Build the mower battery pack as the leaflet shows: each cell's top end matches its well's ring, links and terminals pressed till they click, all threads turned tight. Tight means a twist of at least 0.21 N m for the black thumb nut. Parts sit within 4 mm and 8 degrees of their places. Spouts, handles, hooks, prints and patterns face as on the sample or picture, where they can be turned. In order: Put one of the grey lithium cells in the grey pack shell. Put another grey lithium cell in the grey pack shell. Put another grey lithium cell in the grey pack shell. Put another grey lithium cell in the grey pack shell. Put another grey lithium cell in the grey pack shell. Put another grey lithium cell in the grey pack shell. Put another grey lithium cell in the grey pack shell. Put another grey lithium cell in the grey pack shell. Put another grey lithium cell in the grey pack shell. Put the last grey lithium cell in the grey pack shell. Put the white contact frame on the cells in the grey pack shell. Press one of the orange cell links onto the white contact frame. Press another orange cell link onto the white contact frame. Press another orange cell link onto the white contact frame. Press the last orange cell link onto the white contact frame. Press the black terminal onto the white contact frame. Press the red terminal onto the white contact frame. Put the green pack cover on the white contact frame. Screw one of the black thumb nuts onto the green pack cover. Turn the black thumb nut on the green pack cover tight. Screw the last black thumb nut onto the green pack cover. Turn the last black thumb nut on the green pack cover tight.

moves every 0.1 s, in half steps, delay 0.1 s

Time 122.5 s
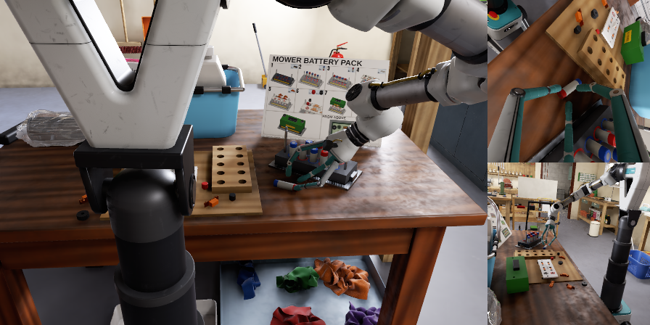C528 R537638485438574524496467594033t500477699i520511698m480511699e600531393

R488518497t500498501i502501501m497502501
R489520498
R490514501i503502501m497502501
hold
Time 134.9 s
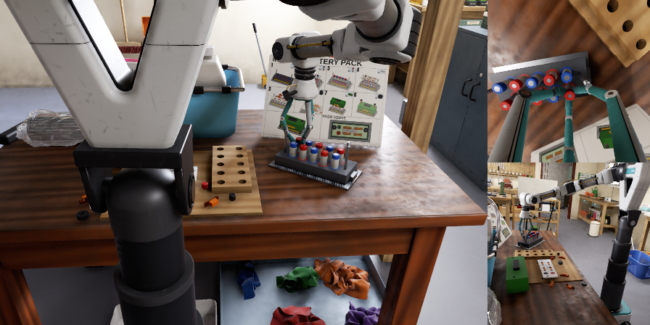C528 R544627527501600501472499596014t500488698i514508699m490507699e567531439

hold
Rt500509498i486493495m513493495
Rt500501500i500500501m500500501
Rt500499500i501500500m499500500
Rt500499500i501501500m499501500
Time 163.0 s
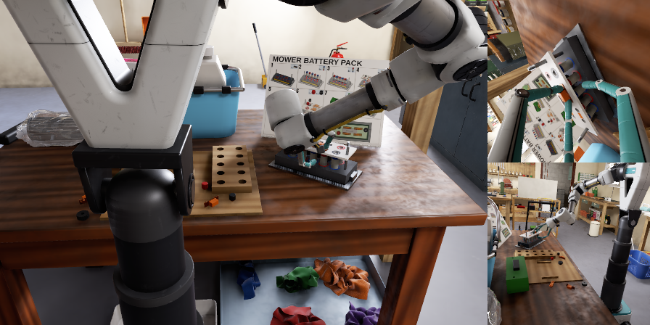C528 R554622505543564563410540521040t500479701i533519699m482509698e589531416

R498500499t500497500i503502500m497503500
Rt500490499i506503500m492505501
Rt500486499i504502500
R498496499t500491498i501501500
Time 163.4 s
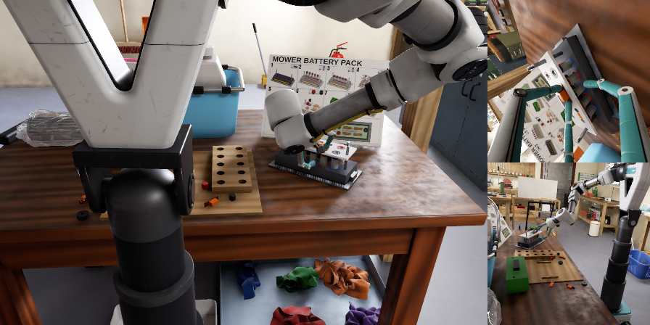C528 R554623505543565563410540520050t500474701i537522699m478512699e588531416

Rt500499499i498499500
Rt500503500i497498500
Rt500503500i496498500
Ri496498500
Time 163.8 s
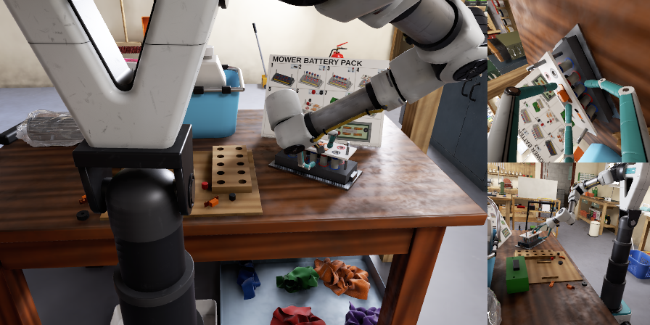C528 R554623505543565563410539520058t500467700i537521699m473515699e589531416

Rt500501500i496498500
Ri496497500
Ri496497500
Ri496497500
Ri496498500
hold
Ri498499500
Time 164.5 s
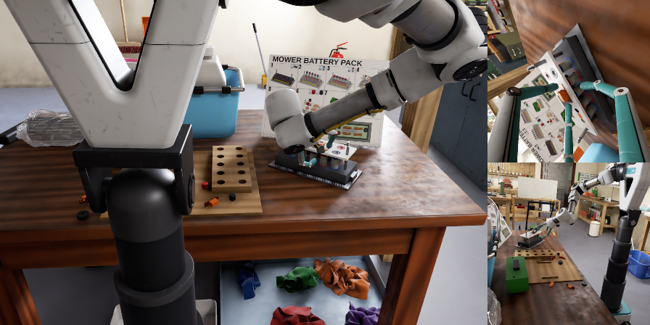C528 R554623505543565563410539520051t500469699i530517699m473515699e589531416

R495492492e503492502
R489482484
R481468473
R478456466
R465456465500508504500
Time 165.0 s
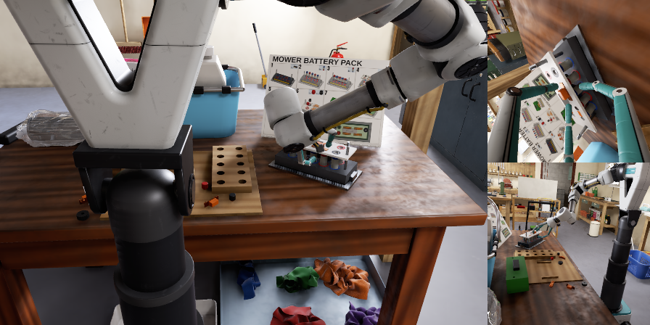C528 R553621503543565563410539520050t500469699i528516699m473515699e589530416

R452468467498520511500
R431488467497538521500
R414504465496552530500
R402512461495562536500e436548546
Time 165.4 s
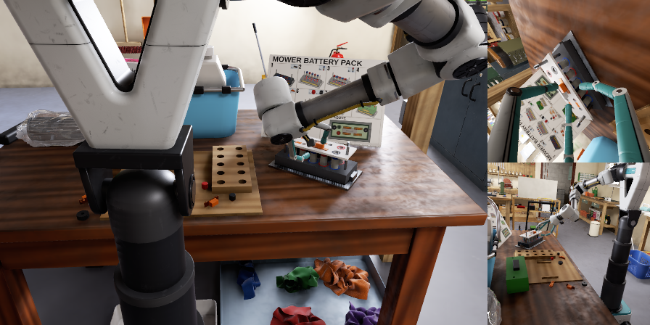C528 R548616498544566561410536525050t500469699i528516699m473515699e588531418

R394516459496566539500e431552543
R394518456494568541500e430552536
R392518455494570541500e434556526
R395518454494570541500e437554516
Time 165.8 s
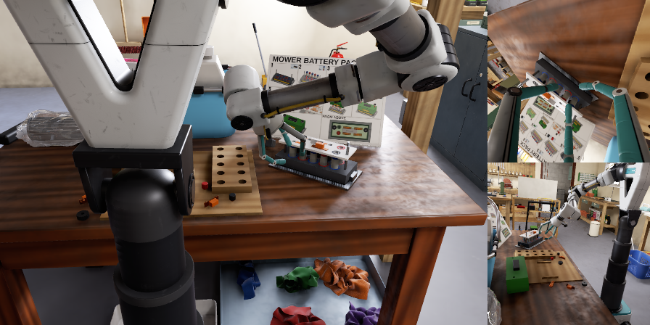C528 R531619490546578541420517558050t500469699i528516699m473515699e577539425

R396518455494570541500e442554508
R398520456494570541500e447552499
R399520454494570541500e454552491
R399520454496568542500e458552485
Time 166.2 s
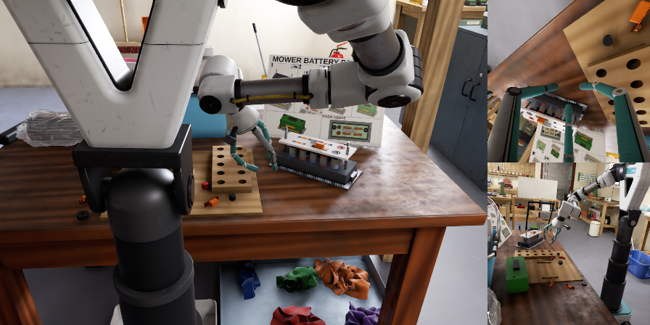C528 R513624482539589522446504584050t500469699i528516699m473515699e566548427

R400520453496568542500e465552477
R400522453496568542500e469552470
R402522454494570541500
R412522457496566539500
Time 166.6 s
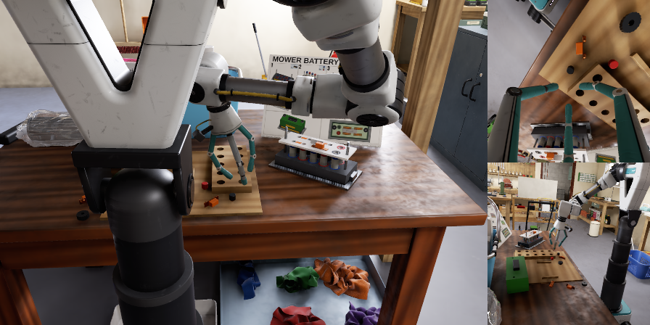C528 R496628474523597507481497598050t500469699i528516699m473515699e560557425

R424520464497560537500
R441520470497546528500
R458524477499528518500
R473524486
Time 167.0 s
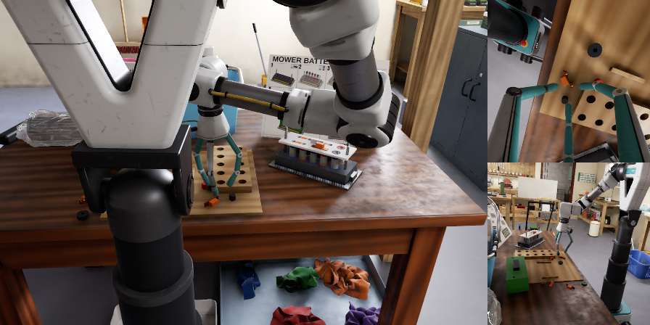C528 R482632468503600500516499599050t500469699i528516699m473515699e556565418

hold
R493506496
hold
hold
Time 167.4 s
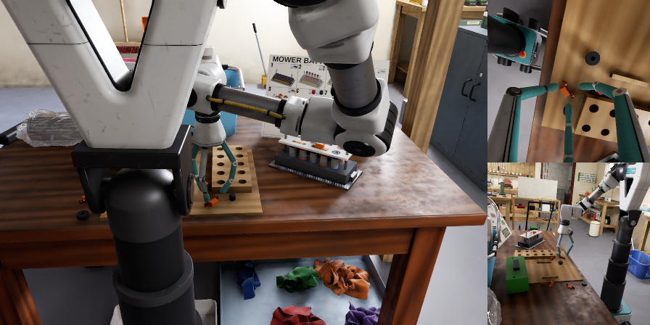C528 R479635466500600500522500598050t500469699i528516699m473515699e555567416

hold
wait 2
R499510497t500505500i496498500m504498500
R499522497
R498532496t500504500i496498500m504498500
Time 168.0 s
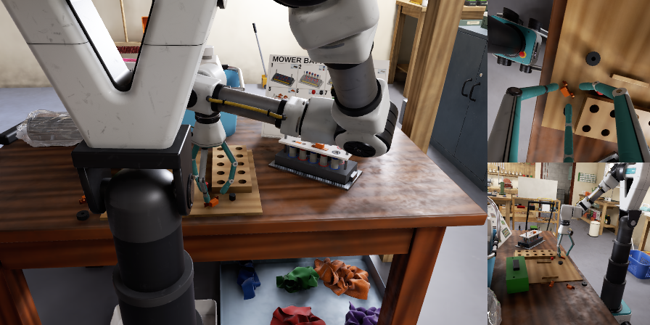C528 R479635466500600500521500598048t500470699i527515699m474515699e555567416

R498532496500498500500t500506498i492495498m508495498
R498522496t500501500i499499500m501500500
hold
hold
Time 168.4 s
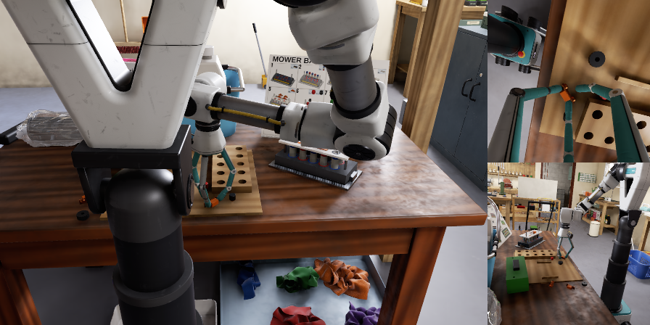C528 R479640465500600500521500598032t500477698i520511698m481511698e554568414

hold
hold
Rt500508500i499500500m507496500
hold
R498498499
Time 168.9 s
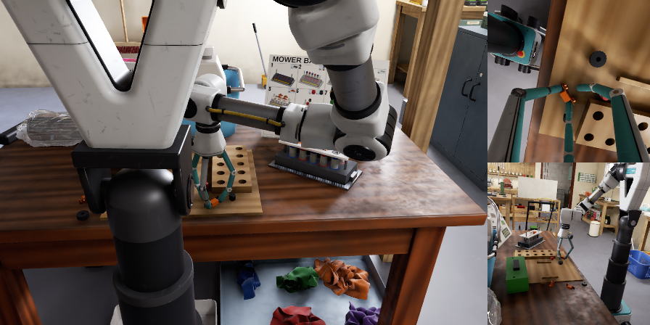C528 R479641465500600500521500598032t500479699i522513699m482511699e554568414

Rt500503500m503497500
Rt500504499m504496499
Rt500505499m506494499
Rt500506498m507493498
Rt500507499m508492498
Rt500507498m509491497
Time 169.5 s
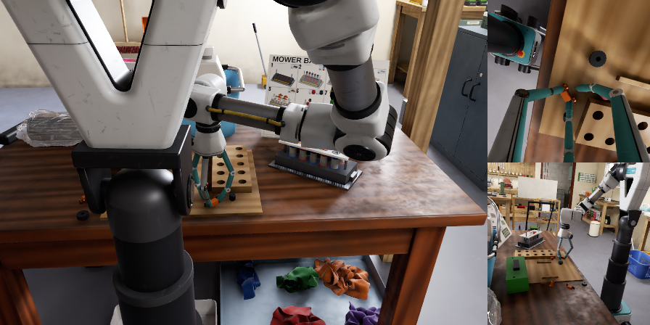C528 R479641466500600500521500598029t500482700i521513699m484510700e554568414

hold
hold
R498482499
R496466500500498500500
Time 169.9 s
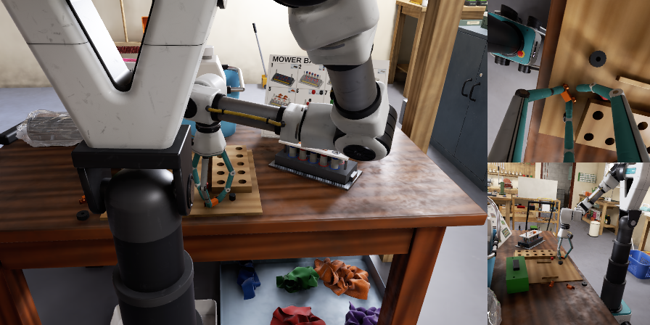C528 R479641466500600500521500598028t500482700i521513699m484510700e554568414

R484460495501486498500
R469466489500470500500e494484526
R458476485500450500500
R455484485498434499500
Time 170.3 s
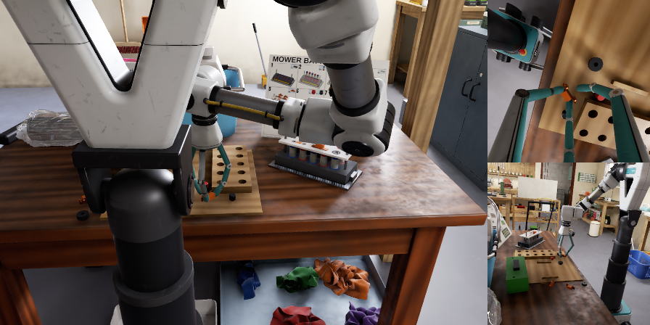C528 R476635465500600500511500599028t500482700i521513699m485510700e554567416

R451488485500424500500
R449490484500418500500
R449494484499416502500
R451496485499418502500
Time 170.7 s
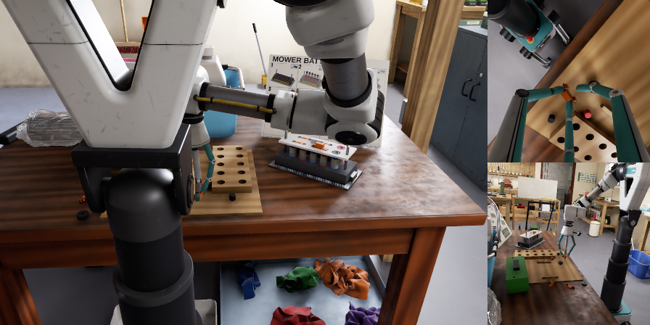C528 R469634463500600500470500595028t500482700i521513699m485510700e551564422

R452502483497428501500
R455510485500440500500
R468522488500460500500
R479532492
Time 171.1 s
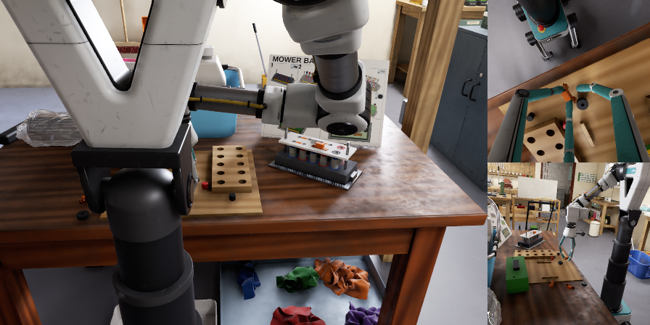C528 R461635461500600499436501576028t500482700i521513699m485510700e547562428

R491528495
hold
hold
hold
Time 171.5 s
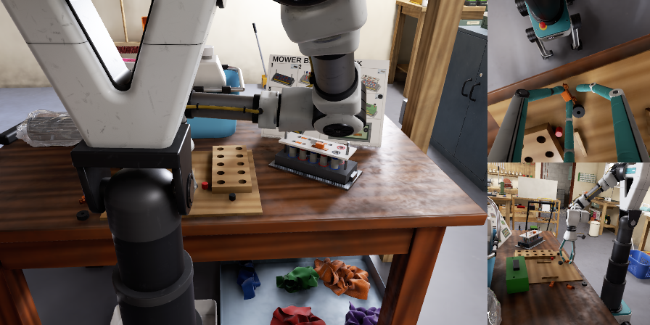C528 R460639460500600499431501572028t500482700i521513699m485510700e545562428

hold
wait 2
R497502498502500492500e488496512
R494504499504500486500
R493502500504500486500
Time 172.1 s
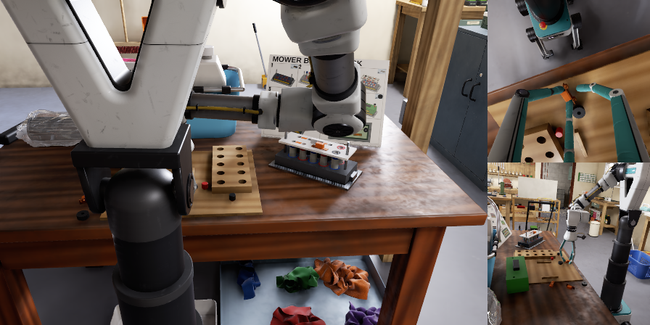C528 R460639460502600500431501572028t500482700i521513699m485510700e545562428

hold
R498498499
hold
hold
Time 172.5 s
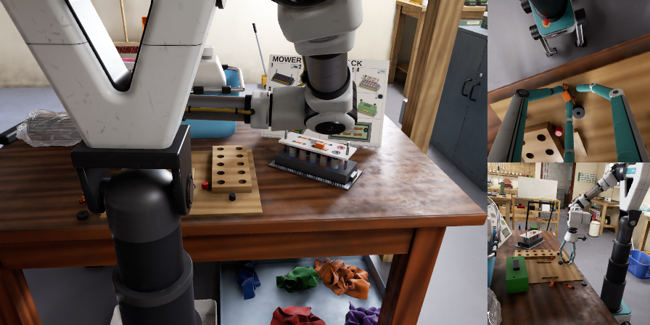C528 R460640460507600501431504573028t500482700i521513699m485510700e541562430

R498504499
R498508499
hold
hold
Rt500501500m500498499
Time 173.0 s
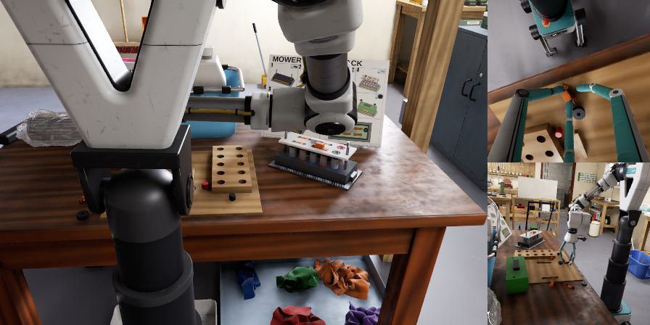C528 R460641460507600501431504573028t500482700i521513699m485510700e541563430

Ri500499501m500497498
Rm501495497
Rt500502499i500499502m503493497
R499502497t500501499i500500501m502497499
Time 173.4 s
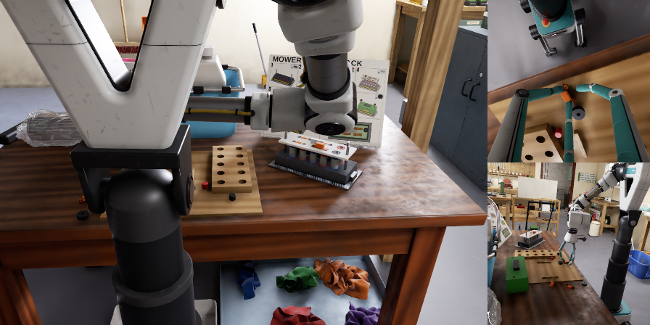C528 R460641460506600501431504573029t500481700i521512699m483510699e541563430

Rt500501500i500500499m500501501
Rt500500501i501501499m499502501
Rt500499500i503501500m499502501
Rt500498499i503502500m498501500
